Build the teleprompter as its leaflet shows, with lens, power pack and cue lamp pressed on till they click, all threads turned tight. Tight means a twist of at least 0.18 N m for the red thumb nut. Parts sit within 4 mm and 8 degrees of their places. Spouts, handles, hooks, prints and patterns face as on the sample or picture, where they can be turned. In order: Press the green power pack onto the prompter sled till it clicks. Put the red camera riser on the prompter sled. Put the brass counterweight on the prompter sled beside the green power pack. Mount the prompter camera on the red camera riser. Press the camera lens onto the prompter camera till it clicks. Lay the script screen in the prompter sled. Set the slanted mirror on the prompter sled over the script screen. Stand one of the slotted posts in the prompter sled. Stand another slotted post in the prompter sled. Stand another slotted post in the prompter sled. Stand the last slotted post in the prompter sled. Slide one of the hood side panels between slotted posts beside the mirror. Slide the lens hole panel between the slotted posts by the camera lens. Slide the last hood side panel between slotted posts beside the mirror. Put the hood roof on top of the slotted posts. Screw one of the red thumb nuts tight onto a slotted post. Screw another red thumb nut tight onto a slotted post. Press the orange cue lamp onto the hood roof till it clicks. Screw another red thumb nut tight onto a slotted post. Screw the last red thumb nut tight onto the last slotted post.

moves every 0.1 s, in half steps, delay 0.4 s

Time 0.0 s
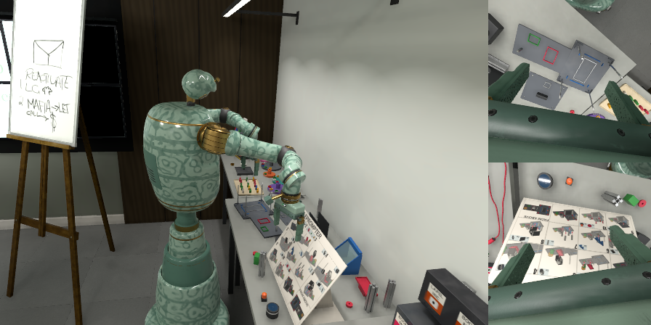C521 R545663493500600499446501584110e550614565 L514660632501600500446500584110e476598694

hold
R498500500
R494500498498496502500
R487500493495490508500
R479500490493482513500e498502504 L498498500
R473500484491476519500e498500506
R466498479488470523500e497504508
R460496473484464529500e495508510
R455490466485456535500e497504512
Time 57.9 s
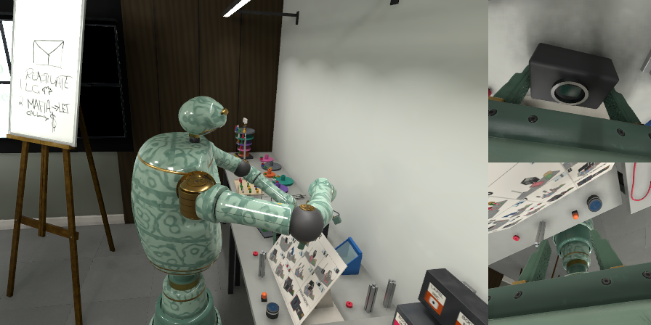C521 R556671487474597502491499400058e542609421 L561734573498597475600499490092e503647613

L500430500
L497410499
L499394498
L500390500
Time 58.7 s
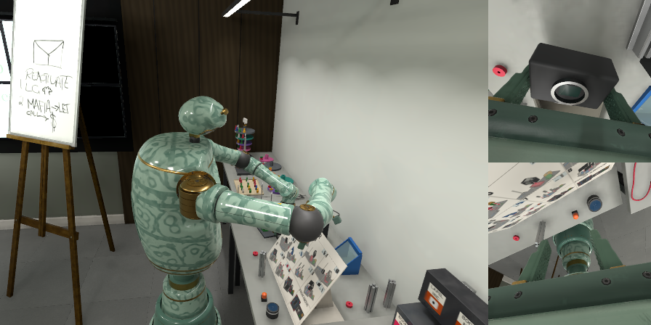C521 R557671487474597502491499400058e542609421 L560715573499597475600499491093e502637620

L499386498e500440513
L501386497e500442509
L500388500e499442507
L497394499e497446506
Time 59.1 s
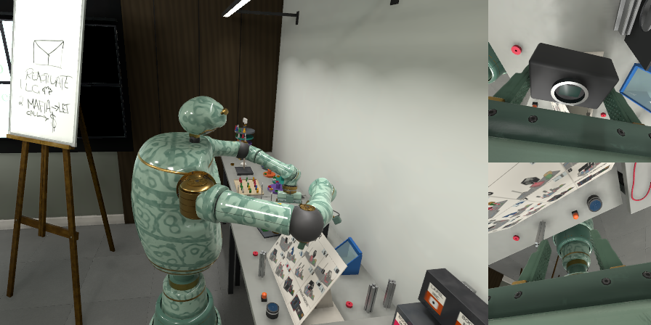C521 R557671487474597502491499400058e542609421 L560689573499597475600499491093e502622626

L480434501498496501500e485466515
L463482503498492501500
L452538507500490500500
L448574509500490500500
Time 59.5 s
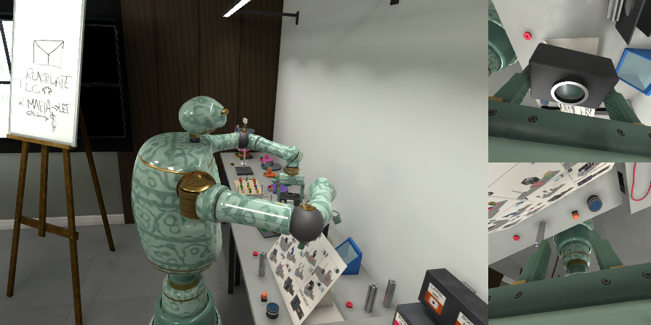C521 R557671487474597502491499400058e542609421 L561669573499597475600499491093e502613628

L450590508500492500500
L449594506500492500500
L447594507500490500500
L447592507500490500500
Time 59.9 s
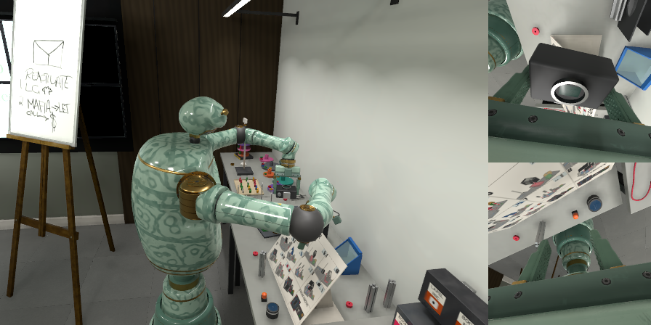C521 R556671487474597502491499400058e542609421 L553667574500597475600499496093e495612633

L448590509500490500500
L448592509500490500500
L447592507500490500500
L447592507500490500500
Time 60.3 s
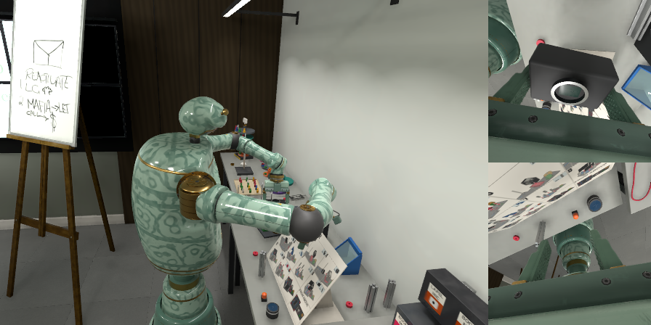C521 R557671487474597502491499400058e542609421 L544685575502597475600499502093e489620636

L458586506500492500500e480534497
L469580505e491532491
L483564502500498500500e499526489
L492548502500498500500e503520492
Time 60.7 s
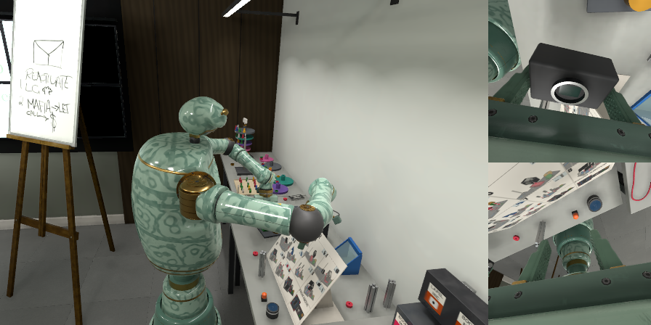C521 R557671487474597502491499400058e542609421 L533705577504597475600499510093e482629638

L498522501
hold
hold
hold
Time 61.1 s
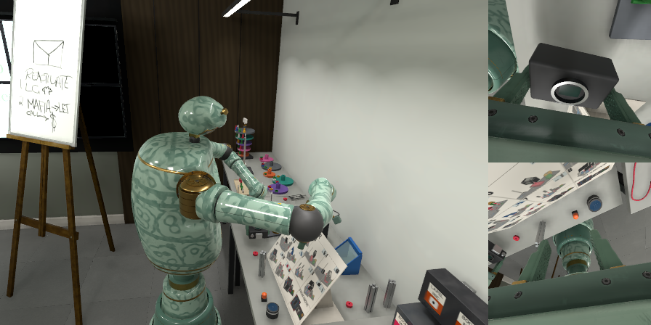C521 R556671487474597502491499400058e542609421 L526723578504597475599499513093e479636637

L500506500
L500516500
L498520501
L498520501
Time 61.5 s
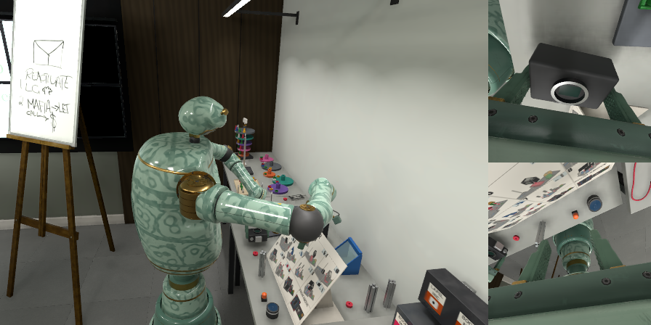C521 R556671487474597502491499400058e542609421 L526726578505597475599499514093e480637637

L498520501
L498518501
L497514499
L500508500
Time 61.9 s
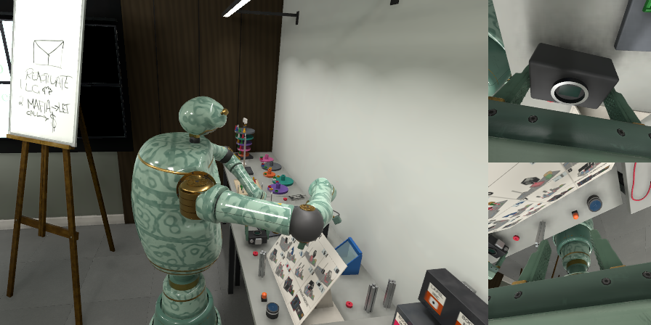C521 R557671487474597502491499400058e542609421 L526729578504597475599499514093e480638636

L500502500
hold
hold
L500500500501500502517
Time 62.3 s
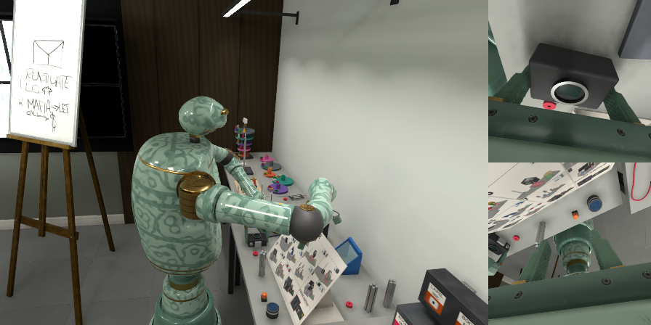C521 R556671487474597502491499400058e542609421 L526734578504597475599499514093e481641634

hold
hold
hold
L498498501504500500500
L498496501509500500500
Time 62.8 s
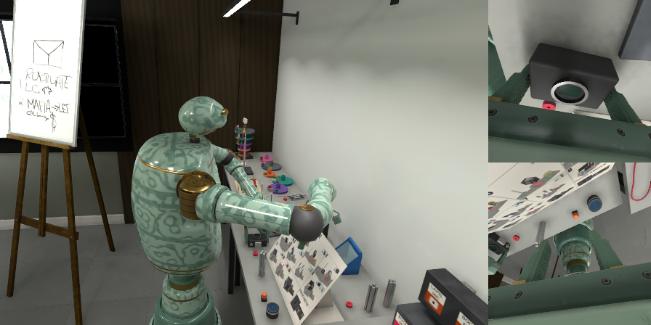C521 R556671487474597502491499400058e542609421 L526734578504597475599500514110e481641634

L498494501517500502500
L498494501527500504500
L499494503532500506500
L499494503536500504500
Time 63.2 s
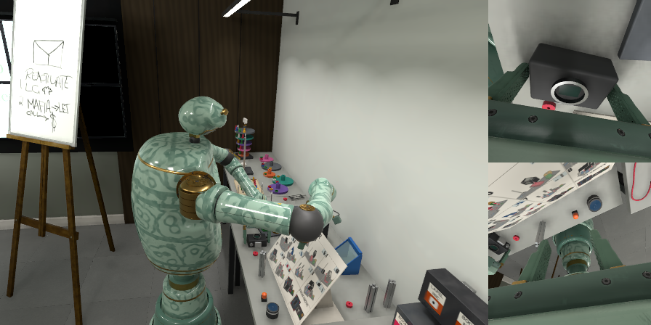C521 R556671487474597502491499400058e542609421 L526734578504597477599500514110e481641634

L499494503539500505500
L500496504539500505500
L500496504537500506500
L497496504537500506500
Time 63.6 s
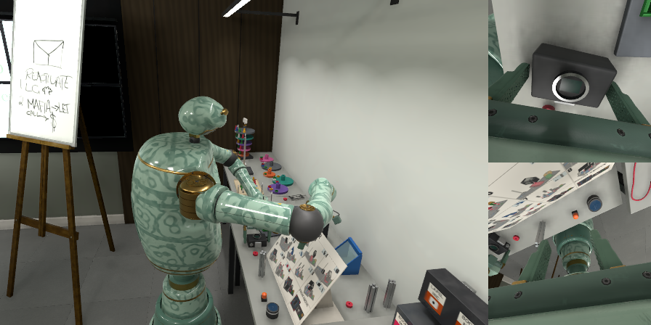C521 R556671487474597502491499400058e542609421 L526732579500600500599500514110e489642629

L497498504539500505500
L499498503539500505500
L500498504539500505500
L500500504537500506500
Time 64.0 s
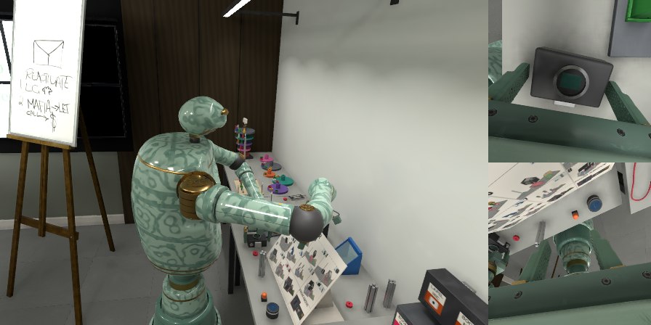C521 R556671487474597502491499400058e542609421 L526732579497597523599499514110e496643623

L499500503537500506500
L499500503534500505500
L498502501527500504500
L498504501520500503500
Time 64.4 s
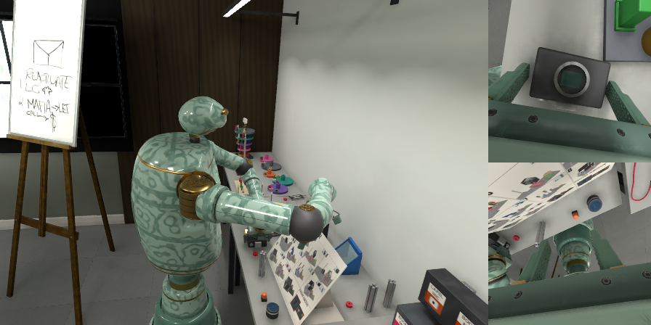C521 R556671487474597502491499400058e542609421 L526732580493585552599499514110e507645608

L498502501513500502500
hold
hold
L498500501500500500500
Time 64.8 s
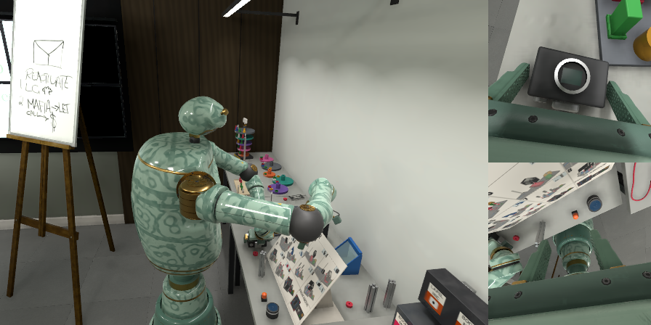C521 R557671487474597502491499400058e542609421 L526732581491574567599499514110e511647599

hold
L500500500500500500489
L500500500
L498502501502500499460
L498500501502500499460
L498502501500500500490
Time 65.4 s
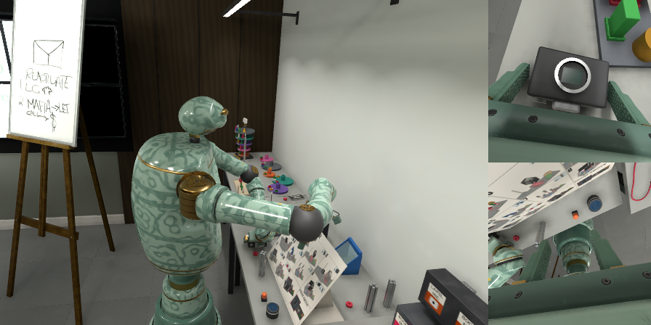C521 R556671487474597502491499400058e542609421 L526732581491571570599499514110e512648596

L498502501500500500490
L498490501500500500490
L498470501
L501442502
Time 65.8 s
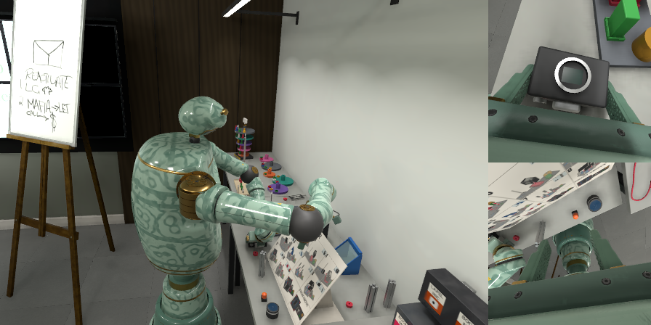C521 R556671487474597502491499400058e542609421 L526732581490570570599499514092e512648595

L503416501
L511418508492498497500
L528438519479496495500
L541460531469496492500
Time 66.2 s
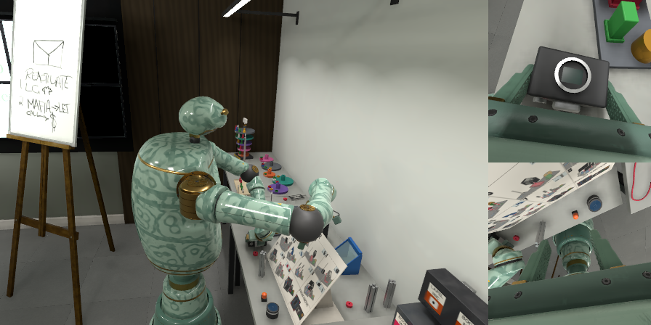C521 R557671487474597502491499400058e542609421 L526730581490571570599499514093e513647597

L544478536464496492500
L539486536463496490500
L536488535463496490500
L533488537463496490500
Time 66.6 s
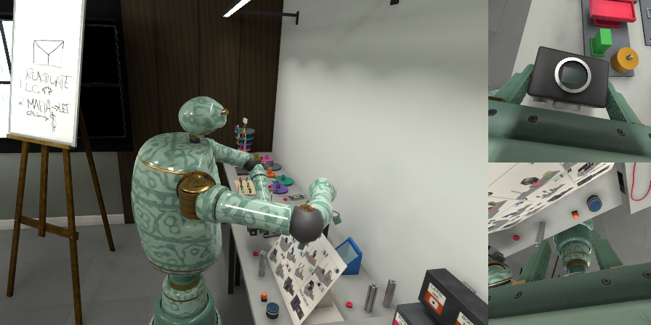C521 R557671487474597502491499400058e542609421 L528715583491576564599499515093e514635606

L529488539463496490500
L527486538462496488500
L522486538462496488500
L518486538461496491500
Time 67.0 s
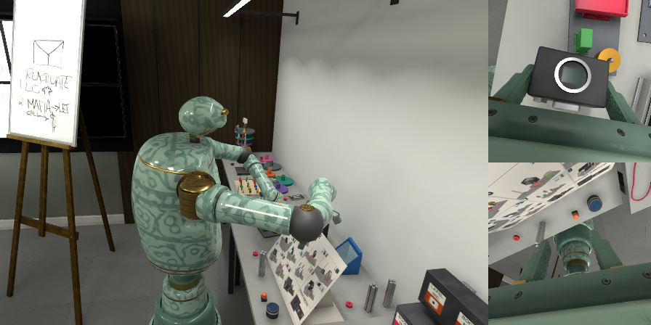C521 R557671487474597502491499400058e542609421 L537712590495591542598497519093e503632622

L513486538461496491500
L510488540463496490500
L506492542463496490500
L502496542461496491500
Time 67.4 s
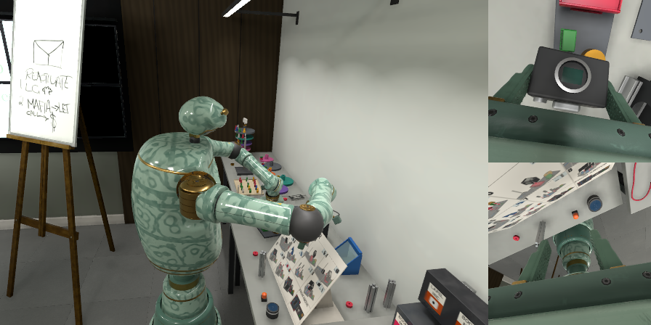C521 R557671487474597502491499400058e542609421 L543710598501599516597495523093e490630633

L497500542461496491500
L495504543463496490500
L491506543463496490500
L486506546463496490500
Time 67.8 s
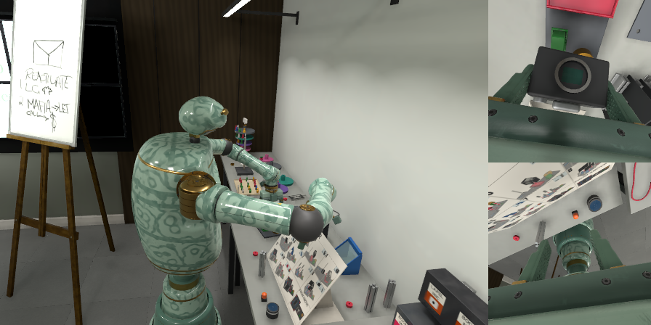C521 R556671487474597502491499400058e542609421 L545708607508599488596496526093e478629640

L482504548463496490500
L481506546464496492500
L480510540469496492500
L483518532476498492500
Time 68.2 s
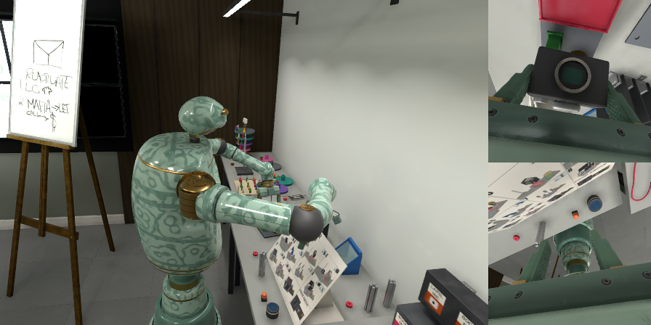C521 R556671487474597502491499400058e542609421 L544709616515591461595497530093e470630643

L486528521484498495500
L493526508492498497500e508536485
L496514502e503522492
L497502499500500500500
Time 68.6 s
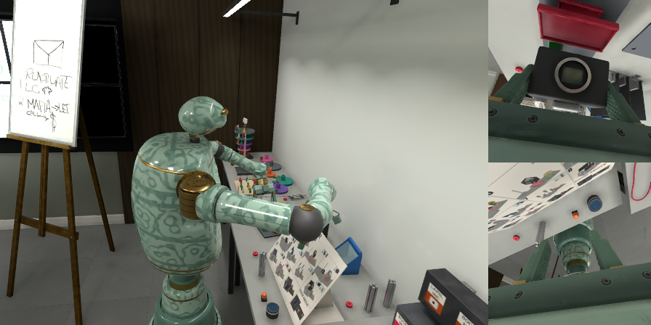C521 R557671487474597502491499400058e542609421 L540711626522576438594499533093e467636642

hold
hold
L498500501498500501500
L498502501497502499500
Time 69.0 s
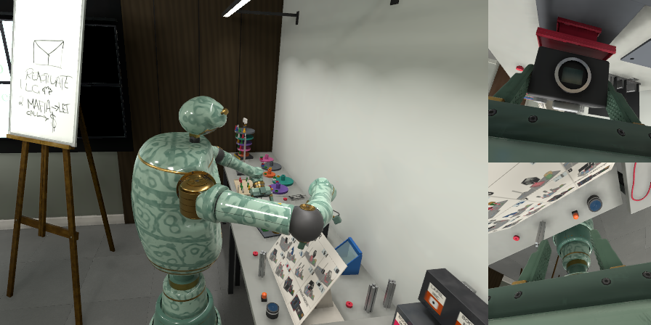C521 R557671487474597502491499400058e542609421 L539716628524571434594500534093e468640639

L500506500
L499506498e501516493
L500506500e498516492
L497506499e499514494
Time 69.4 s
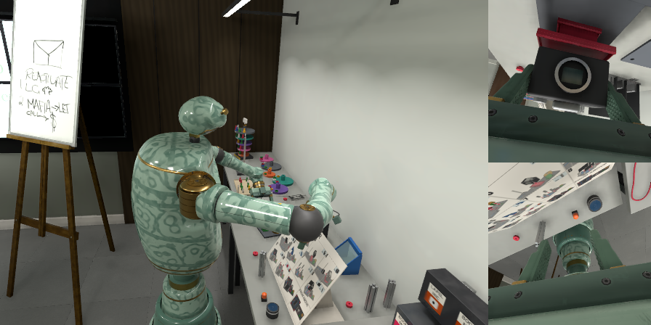C521 R556671487474597502491499400058e542609421 L538716628524571434594500534093e468640639

L500506500
L498506501
hold
hold
